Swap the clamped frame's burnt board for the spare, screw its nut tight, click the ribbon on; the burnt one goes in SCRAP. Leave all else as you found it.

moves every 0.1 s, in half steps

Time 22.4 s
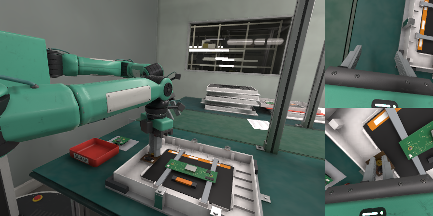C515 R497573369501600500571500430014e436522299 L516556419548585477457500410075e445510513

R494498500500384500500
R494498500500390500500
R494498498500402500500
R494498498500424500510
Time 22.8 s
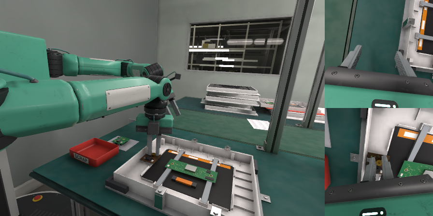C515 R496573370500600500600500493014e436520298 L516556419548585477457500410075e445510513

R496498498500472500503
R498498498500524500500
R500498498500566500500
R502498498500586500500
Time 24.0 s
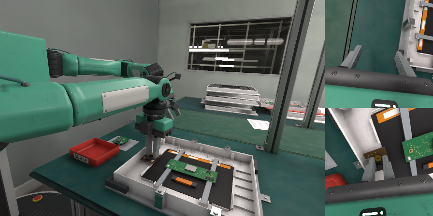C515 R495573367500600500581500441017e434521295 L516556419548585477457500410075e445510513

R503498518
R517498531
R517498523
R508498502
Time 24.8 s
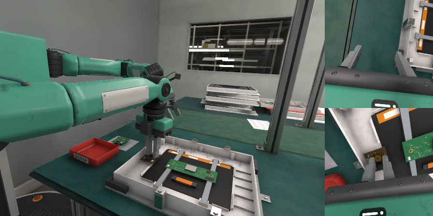C515 R496573367500600500581500441017e434521296 L516556419548585477457500410075e445510513

R503498518
R517498529
R517498523
R510498502
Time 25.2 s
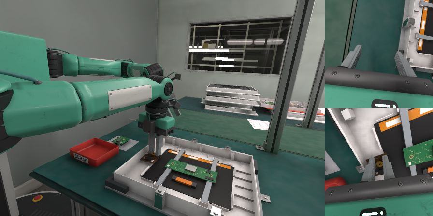C515 R498573371500600500581500441017e436521300 L516556419548585477457500410075e445510513

R493498480
R479498467
R479498473
R486498494e496514496
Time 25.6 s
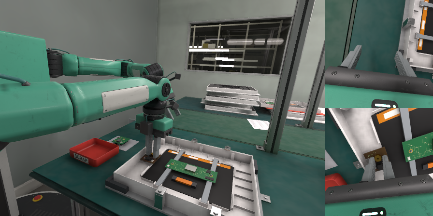C515 R496573367500600500581500442017e434521296 L516556419548585477457500410075e445510513

R503500518e507512524
R517500531e513502538
R517498523
R508496502
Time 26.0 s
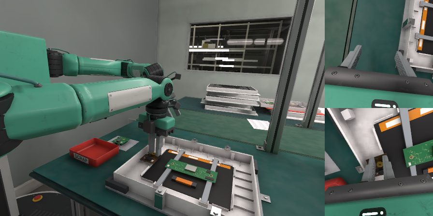C515 R498573371500600500581500441017e436522300 L516556419548585477457500410075e445510513

R493496480
R479498467
R479498475
R486498494 L498498498
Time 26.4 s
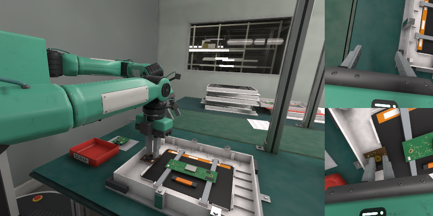C515 R495573367500600500581500441017e434522296 L516556419548585477457500410075e445510513

R502498516
R513498526
R511498522
hold
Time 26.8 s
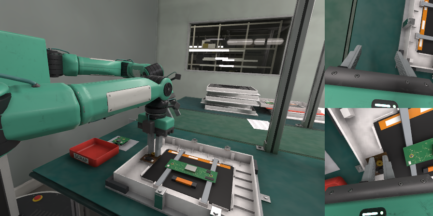C515 R497573370500600500581500441017e436522300 L516556419548585477457500410075e445510513

hold
hold
R500498500
R504498494
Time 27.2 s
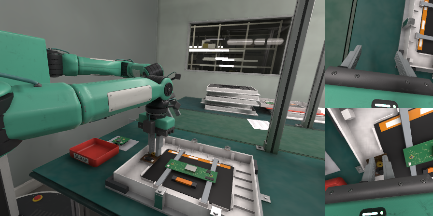C515 R498573370500600500581500442017e436522300 L516556419548585477457500410075e445510513

R495498482
R483496471
R481498477
R486498494
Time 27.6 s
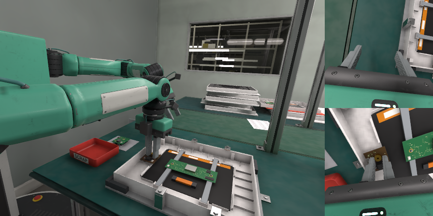C515 R495573367500600500581500442017e434522296 L516556419548585477457500410075e445510513

R502498516
R515498528
R517498523
R510498504
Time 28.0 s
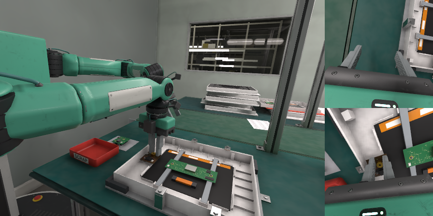C515 R498573370500600500581500441017e436522300 L516556419548585477457500410075e445510513

R493498480
R479498467
R479498475
R488498496
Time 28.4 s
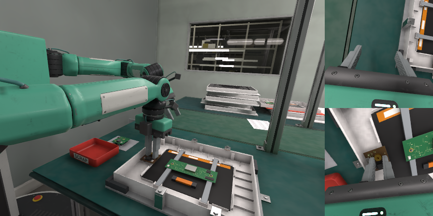C515 R495573367500600500581500442017e434522296 L516556419548585477457500410075e445510513

R503498518
R515498530
R515498522
R510498502
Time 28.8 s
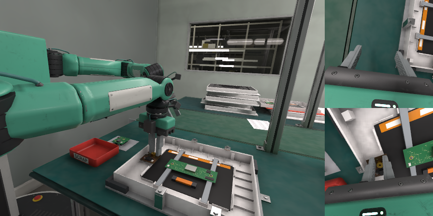C515 R498573371500600500581500441017e436521300 L516556419548585477457500410075e445510513

R493498480
R479498467
R479498475
R488498496
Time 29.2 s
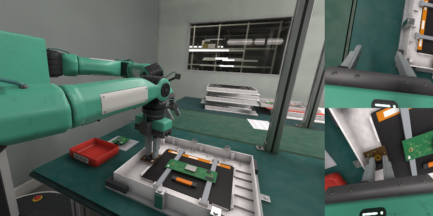C515 R495573366500600500581500441017e434522296 L516556419548585477457500410075e445510513

R501498518
R513498526
R509498520
R502498510
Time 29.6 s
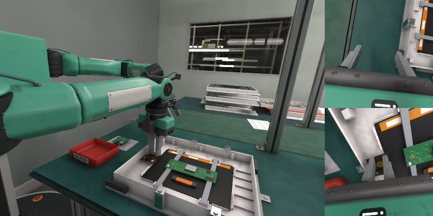C515 R497573370500600500581500441017e436522300 L516556419548585477457500410075e445510513

hold
hold
hold
R496498496
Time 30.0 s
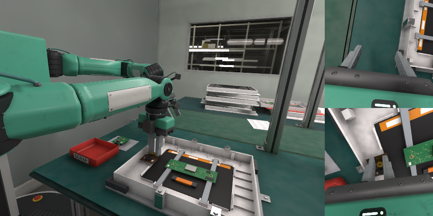C515 R497573370500600500581500441017e436521300 L516556419548585477457500410075e445510513

R496496492
hold
hold
hold
R498500498500500500483
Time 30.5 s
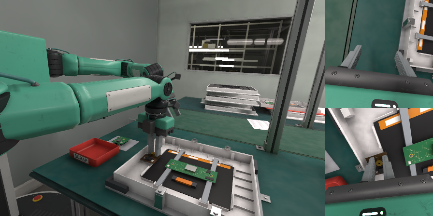C515 R497573370500600500581500442017e436521299 L516556419548585477457500410075e445510513

hold
R498498498
hold
R498498498500494500500
R498496498500482500500
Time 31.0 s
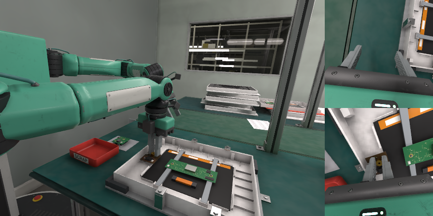C515 R497573369500600500581500442014e436521299 L516556419548585477457500410075e445510513

R496496500500474498500
R496494500500472498500
R496494498500478500500
hold
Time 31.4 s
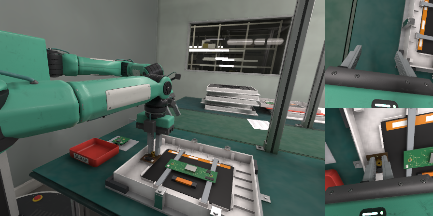C515 R497572369500600500591500459014e436520299 L516556419548585477457500410075e445510513

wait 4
R496500500
hold
hold
hold
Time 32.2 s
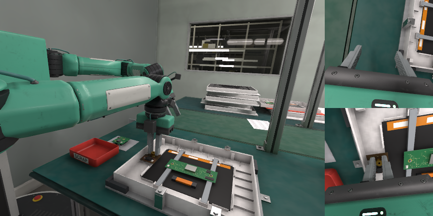C515 R497573370500600500591500459014e436521299 L516556419548585477457500410075e445510513

R498484498
R500470492500498500500
R513470468500488500500
R528484439502478500500 L496498494
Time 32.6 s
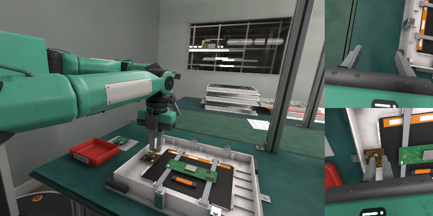C515 R499568365500600500594500465014e436518298 L516556419548585477457500410075e445510513

R539494417502472500500 L487500472
R543498409500470500500 L476500443
R543500409500470498500 L464500417
R541502415500470498500 L457500403
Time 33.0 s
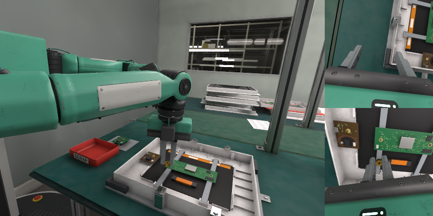C515 R508568347500600501599500485014e433517291 L511557406548585477457500410075e449511507

R534500429500476500500 L453502393e542500423
R524498449498482500500 L455502393
R511498474 L455502395
R502498492500496498500 L453504397
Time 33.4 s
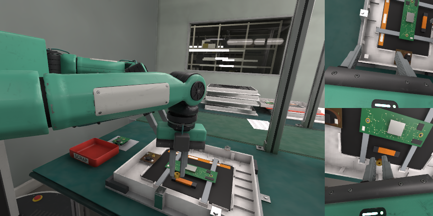C515 R512569338500600500600500497014e432516289 L501557384548585477457500410075e457511490

L455504399
L459508409
L470522433e514510436
L483532463
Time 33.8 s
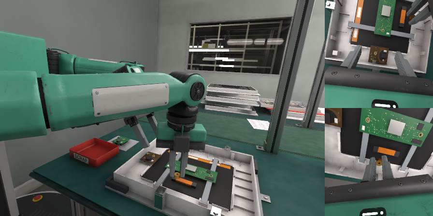C515 R512569338500600500600500497014e432516289 L495561367548585478457500409075e462513473

L492522488
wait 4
R498498500
hold
R498498502 L500498502
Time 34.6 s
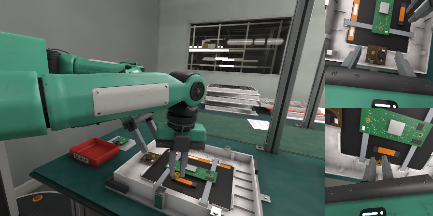C515 R512569338500600500600500497014e432516289 L494563366548584477457500410075e462515472

hold
L498498502
hold
hold
L500518500500500500491
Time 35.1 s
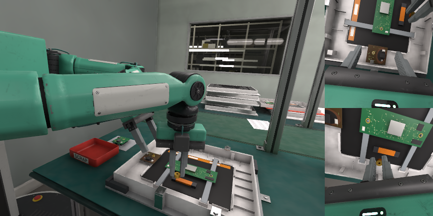C515 R512569338500600500600500497014e432516289 L494563367548584477457500410075e462515472

L500536502
L498538502
L498530500500502500500
L498524500
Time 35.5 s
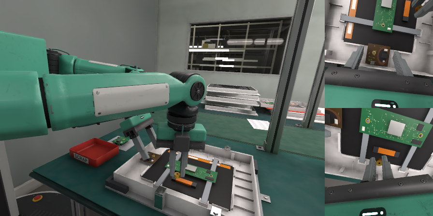C515 R512569338500600500600500497014e432516289 L494570367548585477457500410066e462519472

L498520500
hold
L498502500
hold
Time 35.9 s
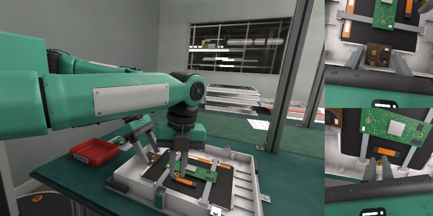C515 R512569338500600500600500497014e432516289 L494573367548585477457500410066e462520472

L498498502500500500485
hold
hold
hold
L498492500500500500495
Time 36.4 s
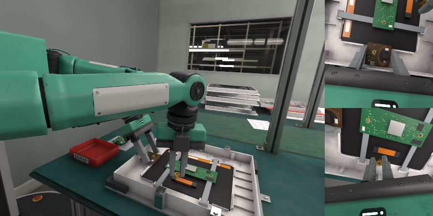C515 R512569338500600500600500497014e432516289 L494573367548585477457500410055e462520472

L498482500
L500466500
L502452498
L492444500
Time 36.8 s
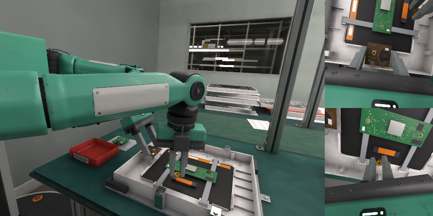C515 R512569338500600500600500497014e432516289 L495566366548585477456500410055e462517472

L470442503500500498500e502470506
L440456510498500496500e500476512
L414476513496502496500e498488514
L398496515498502496500
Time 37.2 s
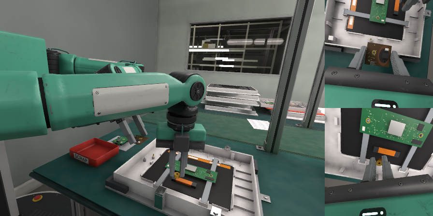C515 R512569338500600500600500497014e432516289 L483559368550583475456500410055e462513474

L393500517498502496500
L393502517498502494500
L393502517498502494500
L396504515498504496500e502508486
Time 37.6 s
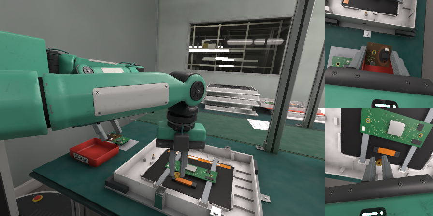C515 R512569338500600500600500497014e432516289 L459559372553580473454500411055e462515474

L402506515498504496500
L424518512498502496500
L458534507
L484534504
